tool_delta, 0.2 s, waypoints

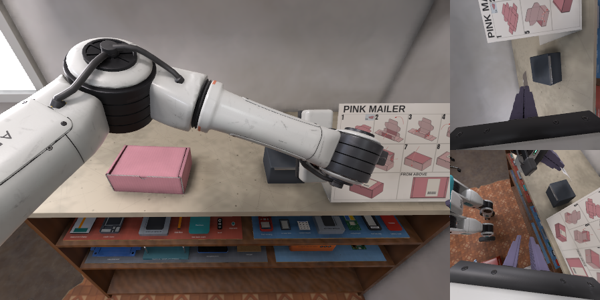R 388 307 204, -37 91 19, 46 0 89, 22. L 162 328 430, 0 53 85, 1 85 -53, 0. Base. Camera 527, 0 65 76, 100 0 0

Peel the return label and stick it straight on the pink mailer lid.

R500500500500500500500 L389491512489501501501 B501500500
